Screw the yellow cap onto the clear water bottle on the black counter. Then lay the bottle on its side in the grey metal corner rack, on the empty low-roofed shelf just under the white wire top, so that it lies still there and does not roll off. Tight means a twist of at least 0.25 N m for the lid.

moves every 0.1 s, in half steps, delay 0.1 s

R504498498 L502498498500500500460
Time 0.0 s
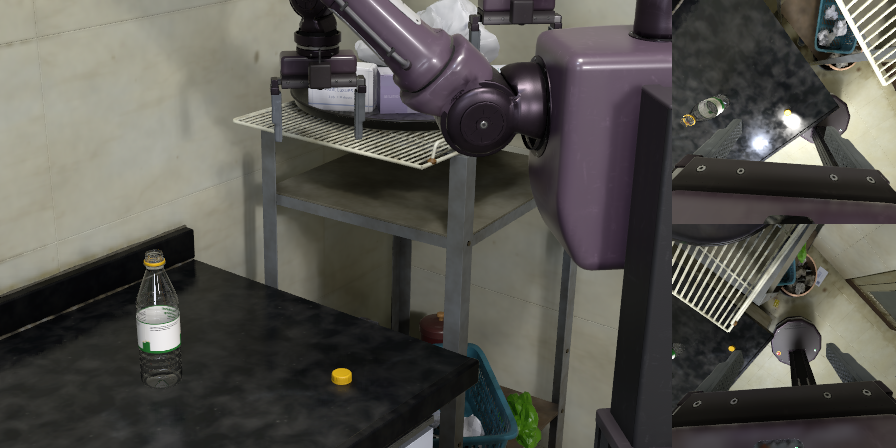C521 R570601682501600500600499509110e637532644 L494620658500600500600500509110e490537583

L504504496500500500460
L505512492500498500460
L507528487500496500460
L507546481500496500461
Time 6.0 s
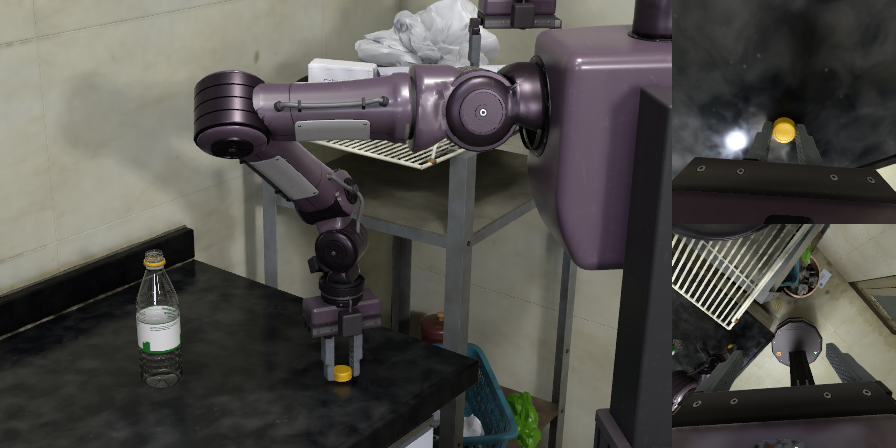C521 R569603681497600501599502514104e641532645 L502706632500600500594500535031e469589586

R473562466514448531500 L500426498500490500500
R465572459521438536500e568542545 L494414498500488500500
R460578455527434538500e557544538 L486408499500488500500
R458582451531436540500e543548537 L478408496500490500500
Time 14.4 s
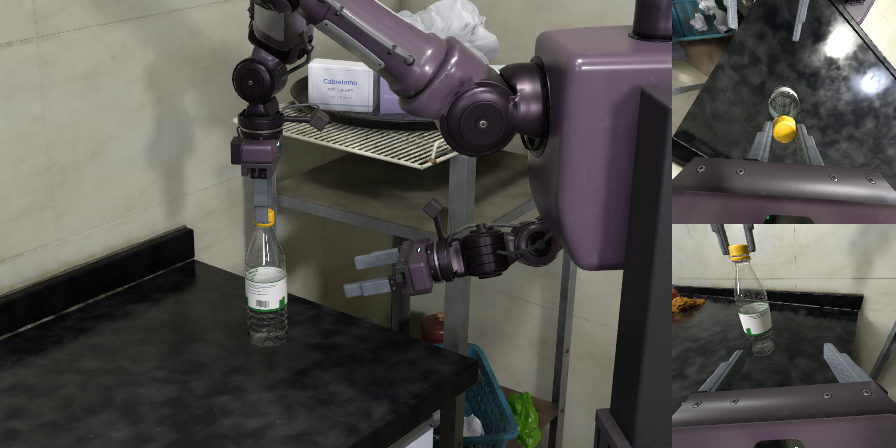C521 R506678660405526516517501599104e638623662 L477649653500600500510500400030e483545585

L589498535500404500500e477530534
L584498527500416498500e487520541
L580500520502432498500
L575500510502454500500
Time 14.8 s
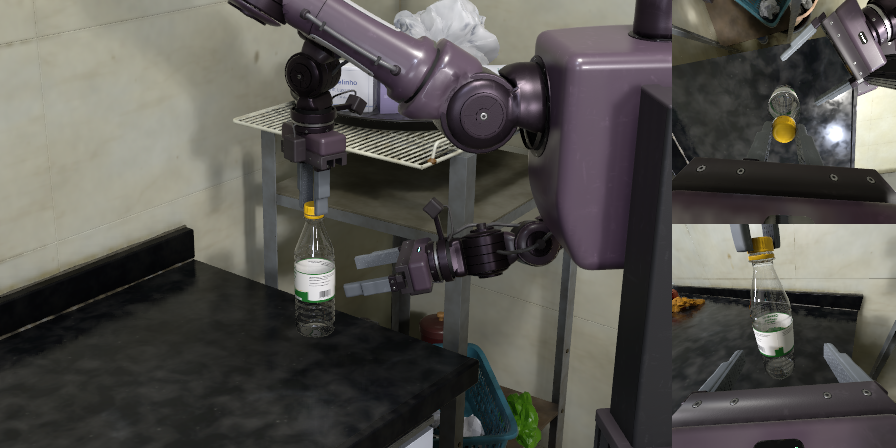C521 R506678660405526516517501599104e638623662 L496649660500600500567500426030e480550593

L570500498500474500500
L559500491
L547500490
L534500493
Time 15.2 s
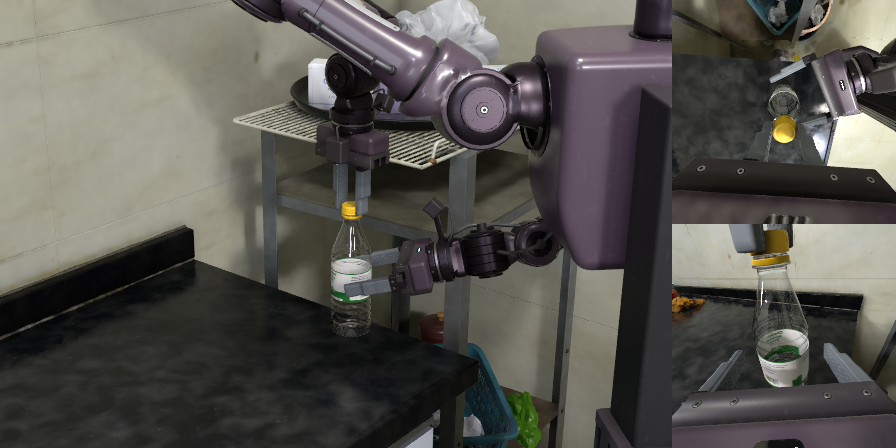C521 R506678660405526517517501598104e638623662 L509649659499600500575500434030e480549597

L522500494
hold
L504498498
hold
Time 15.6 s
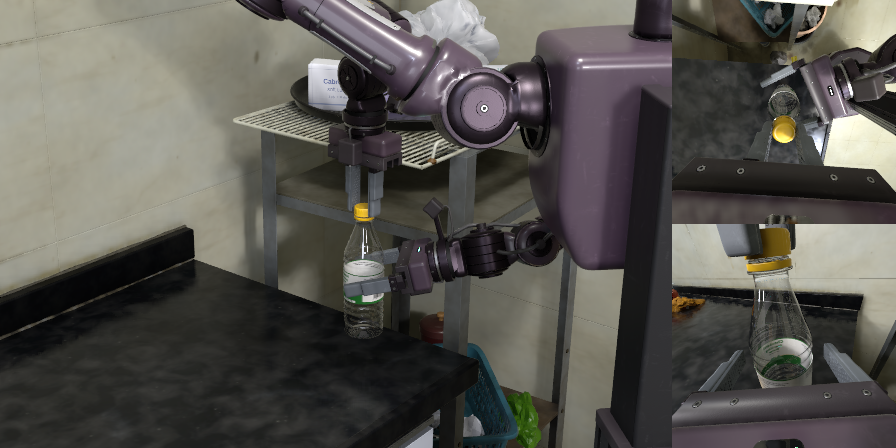C521 R506678660405526516517501599104e638623662 L511650659500600500575500434030e481549598

hold
R502498498500500500460
R502498498500500500460
R502498498502500500460
hold
R504498498500500500460
R504498498500500500460
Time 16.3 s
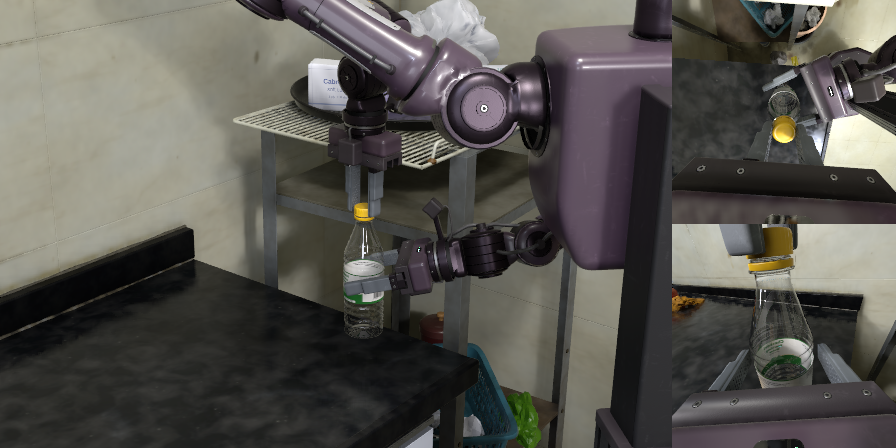C521 R506678660405526517517500599081e638623662 L511650659500600500575500434030e481549598

R502498500500500500460
R502498498500500502460
R502498498500500502490 L504498498500502500500
R502498498500500500490 L502498498502514498500
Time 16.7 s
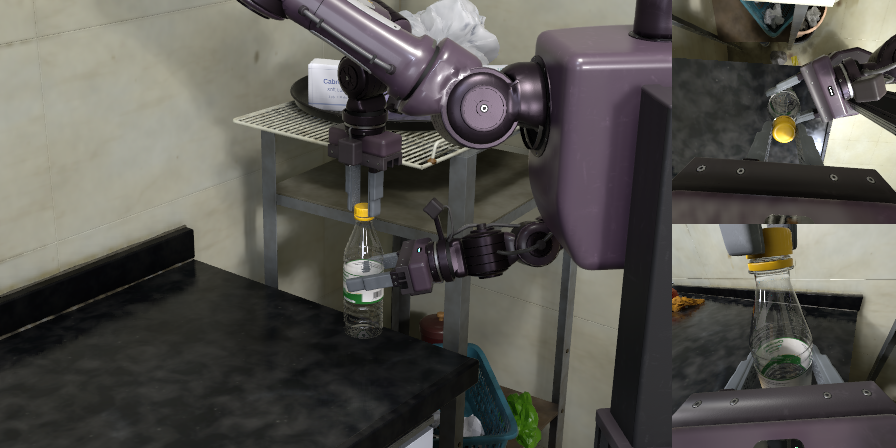C521 R506678660405526517517500599062e638623662 L511650659499600500575500433030e481549598

R502498498500500500490 L502498498502530498500
R502498498 L502498498500548500500
L504498498500562500500
L504498500502566498500
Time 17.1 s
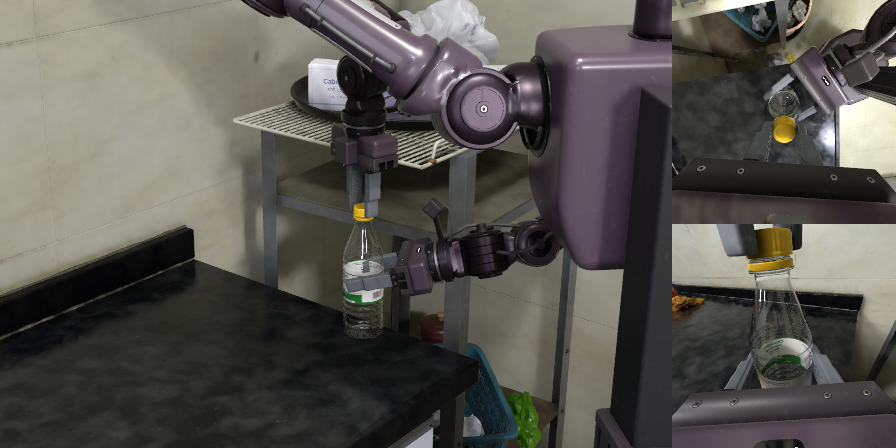C521 R506678660405526517517500598062e638623662 L511650659500600500553500415030e481548598

L504498498500568498500
L504498498500568500500
L504498498500566500500
L504498498500556498500
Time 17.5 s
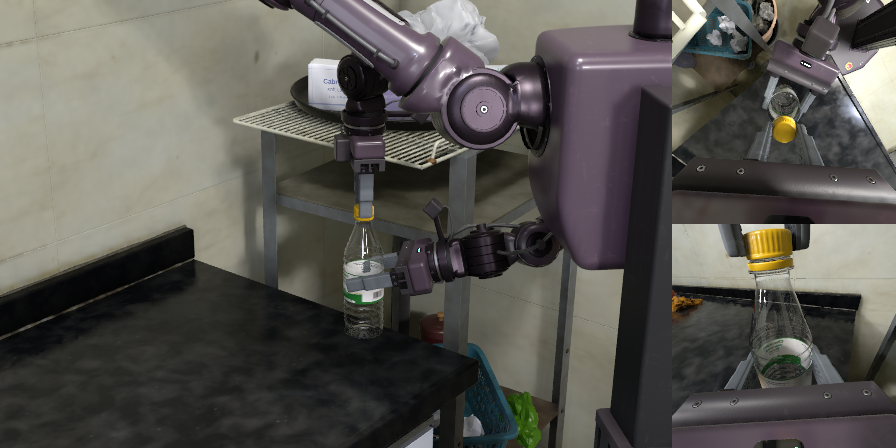C521 R506678660405526518519500598062e638623662 L511650659500600500501500400031e483545598

L504498498500544498500
L502498496500530500500
hold
hold
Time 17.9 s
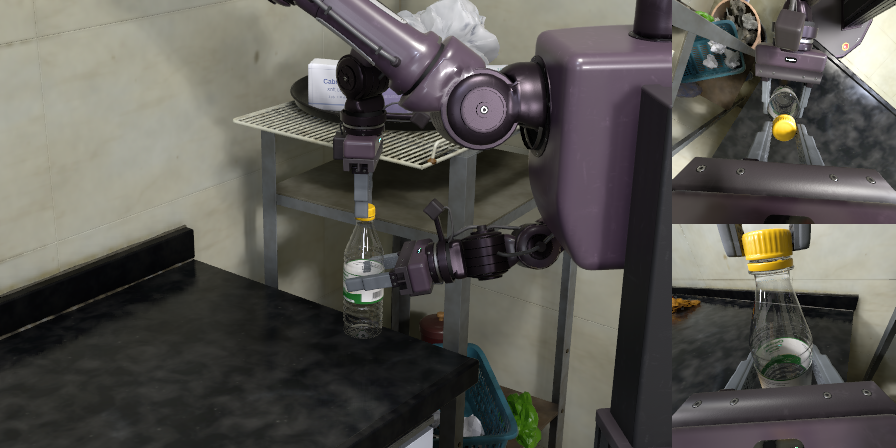C521 R506678660405526520520500598062e638624662 L511650659500600500483500401031e484544598

R502498496500492500536
L504498498
hold
hold
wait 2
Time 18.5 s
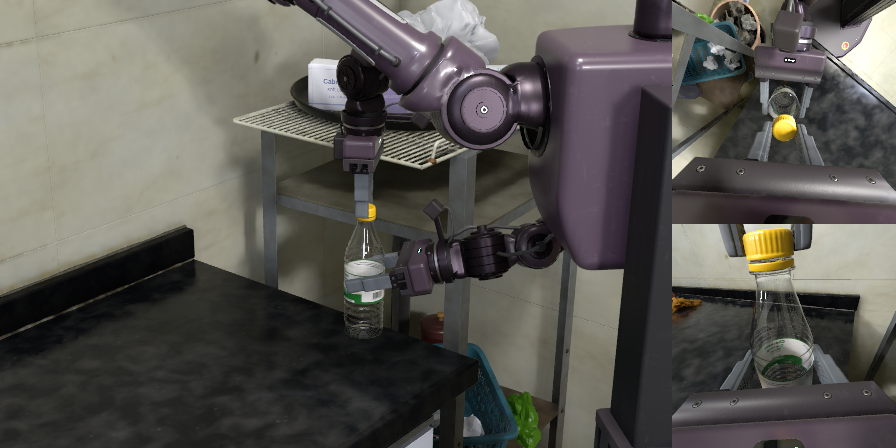C521 R506678660405526518518500598084e638623662 L511650659501600500480500402031e484544598

hold
hold
R504498498
R512496497 L494496498
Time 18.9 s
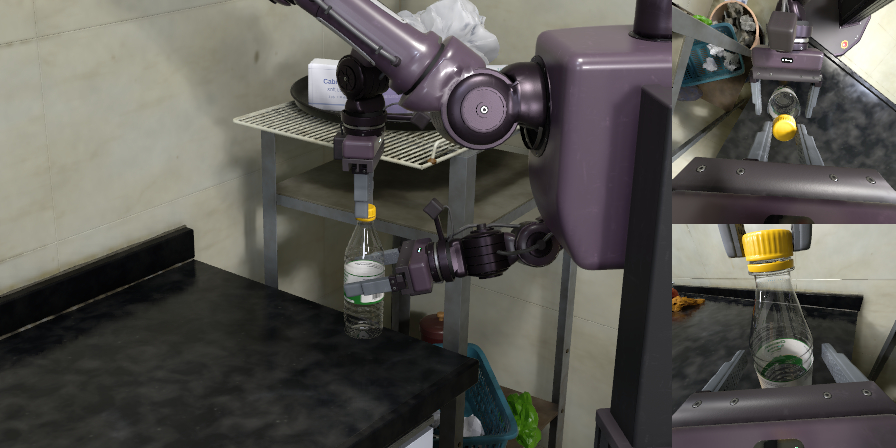C521 R506678660405526516517500599098e638623662 L511650659501600500480500402031e484544598

R526492494 L484492501
R545486490e533484515 L472490504502498500500e501496492
R563480487e548478520 L460488505504496498500
R581476486e564476521 L459490509509490493500
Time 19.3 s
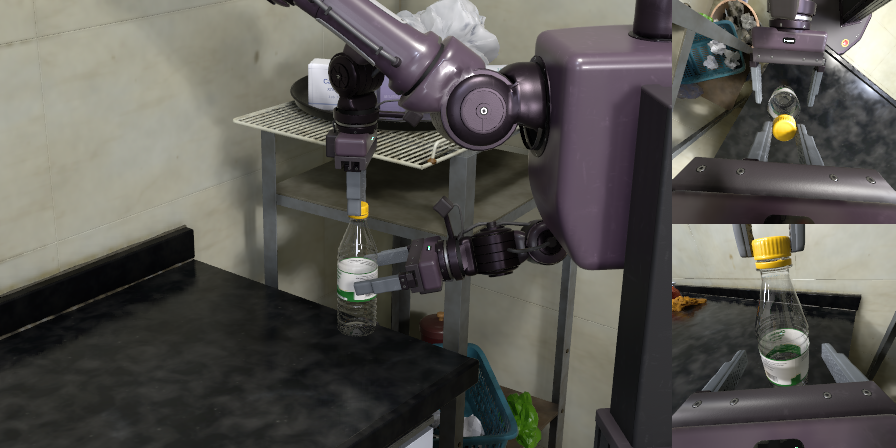C521 R513676659405526516517500599098e645620666 L506649660501600501481501402031e483544595

R589476481e572476516 L463494509515484487500
R581474482e567476511 L473500508522476478500
R569478485e564488503 L485506509528470470500
R549486488e554502496 L493510511529466464500e488542425
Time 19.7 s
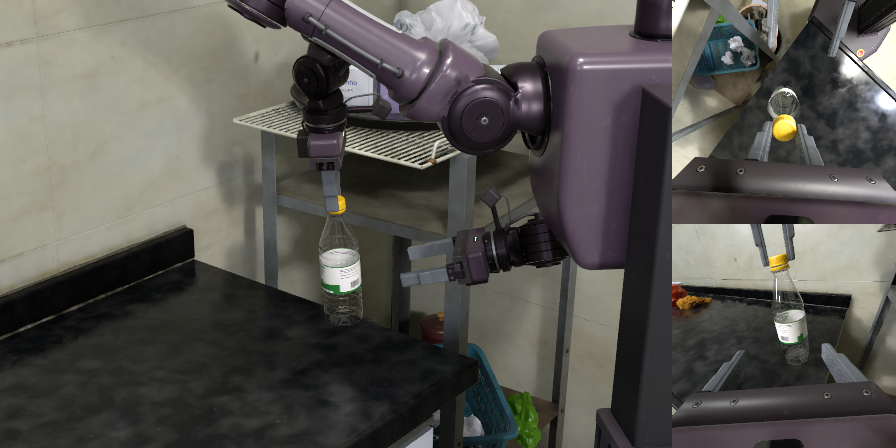C521 R531671656405526516517500599098e661615668 L499649663514598516497516401031e477555579

R532490493e538508493 L495510510529466460500
R516494497 L493508511527466458500
L493506511524468454500
R502500498 L493506509522470452500
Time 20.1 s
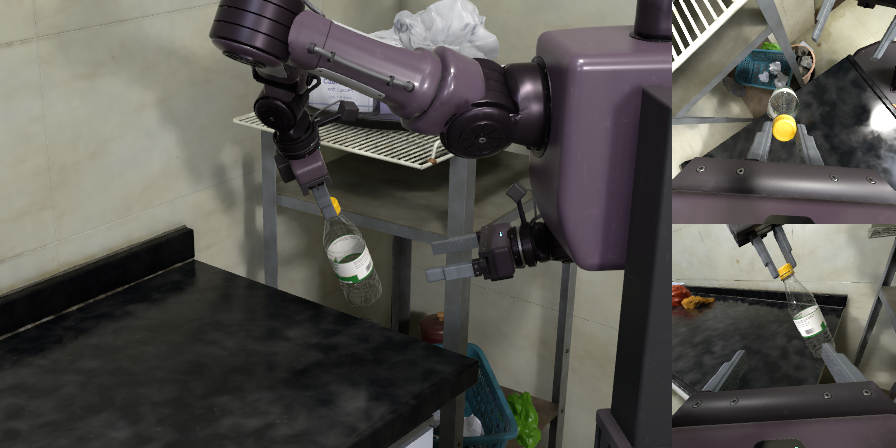C521 R537669655405526516517500599098e666616667 L497651666535584542530532410031e478560566

L491506507522472450500
L491504507520474448500
L492502507520476446500
L492502507518480444500
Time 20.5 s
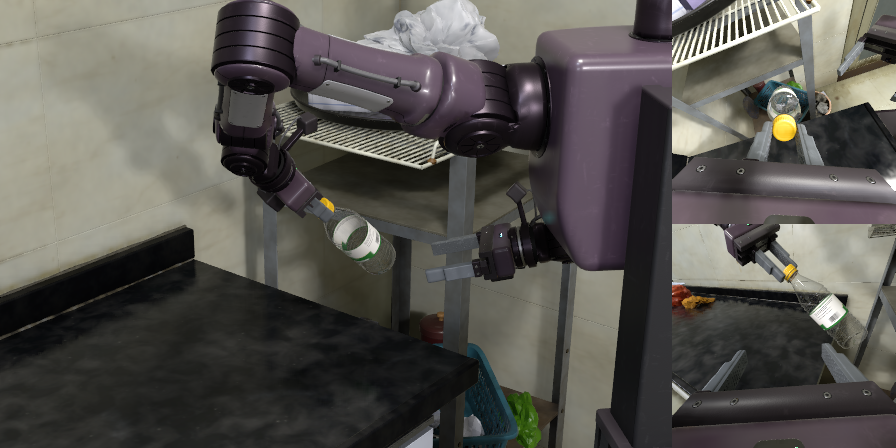C521 R537669654405526516517500599098e666616667 L494652668553558562559527424031e477567562

R502498500 L491502507516484445500
L491502507514486449500
L492502505512490455500
L496500500510494469500
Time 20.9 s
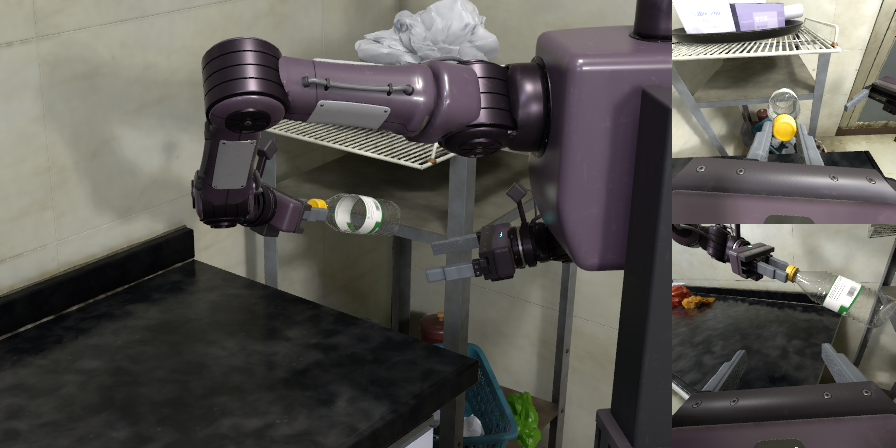C521 R537669655405526516517500599098e666616667 L492653670562527574575507435031e473579565

L500498500507496481500
L502496498503498490500
L504496498
hold
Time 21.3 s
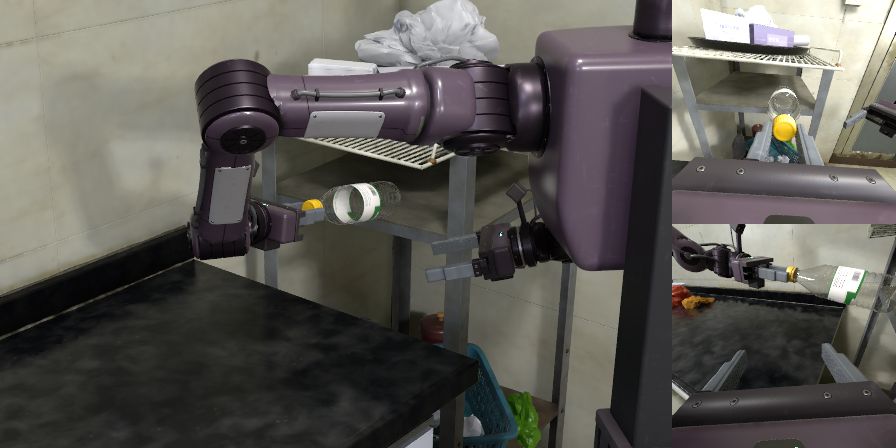C521 R537669655405526516517500599098e666616667 L491653670563516576577500437031e472583567

hold
L509500507502500500500
L520504521504500498500
L535510537506500496500
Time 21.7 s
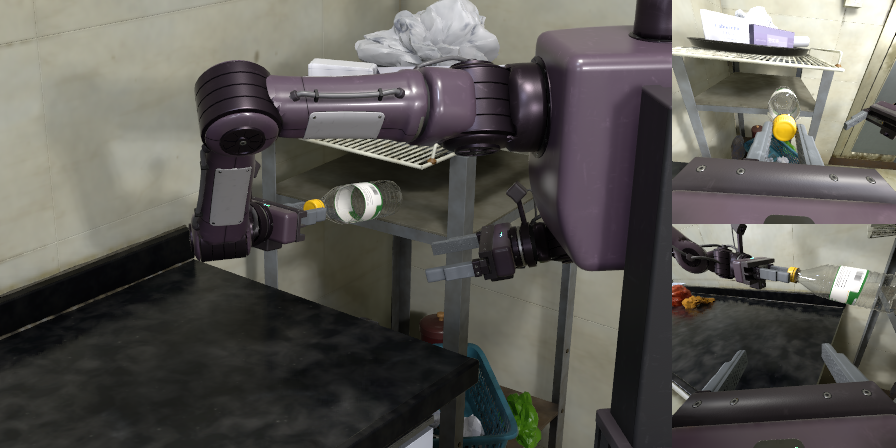C521 R537669655405526516517500599098e666616667 L493654672563514576577500436031e471584569

L548514554508500495500
L559516568509500493500
L568516577508500493500
L571516581508498493500
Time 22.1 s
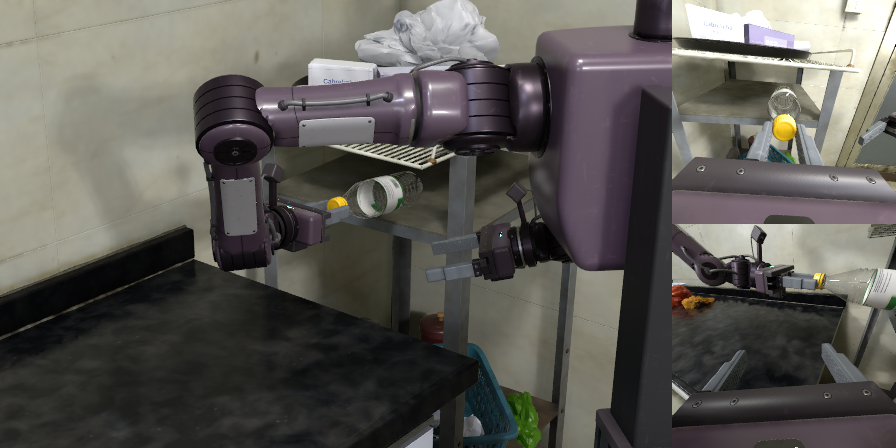C521 R537669655405526516517500599098e666616667 L505658687564507577577500436031e469592584

L570514579508498495500
L570512577506500496500
L570508579504500498500
L568506579504500498500
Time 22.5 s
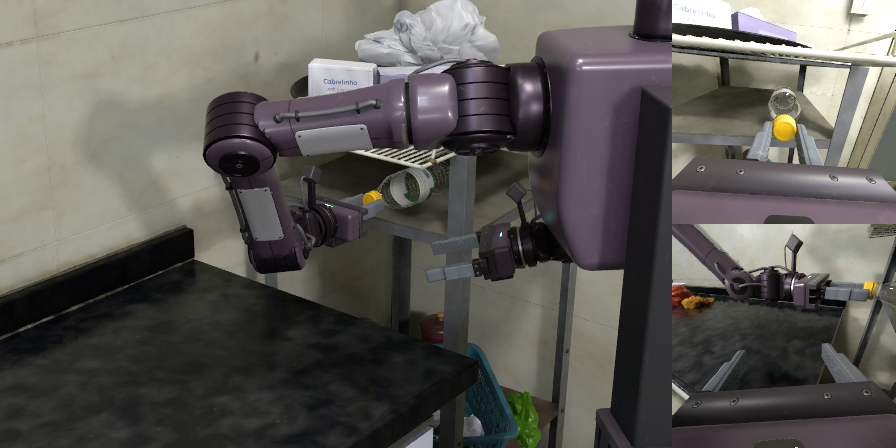C521 R537669655405526516517500599098e666616667 L520661705564502577577500436031e471602601

L568504579e526532578
L568504577
L564502575
L557508566500498500500
